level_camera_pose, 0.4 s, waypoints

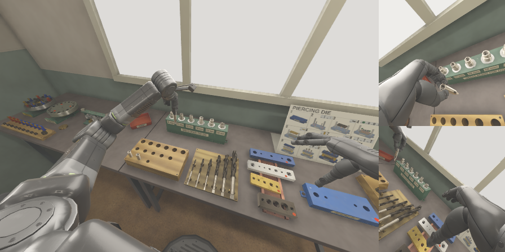R 337 312 206, -18 93 33, -13 -36 92, 96, tips 15 -12 123, 21 106 124, 4 106 125, -13 107 122, -28 104 102. L -77 372 545, 0 100 1, 2 1 -100, 9, tips 15 -35 124, 24 -59 126, 7 -59 125, -10 -43 56, -22 -42 51. Base. Head 21 41. Camera 626, 0 66 76, 100 0 0
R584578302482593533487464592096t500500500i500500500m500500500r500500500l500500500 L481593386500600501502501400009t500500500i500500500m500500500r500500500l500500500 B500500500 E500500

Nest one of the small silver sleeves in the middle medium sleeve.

L504595412499600503521503402000t501483494i498509497m499509496r500501500
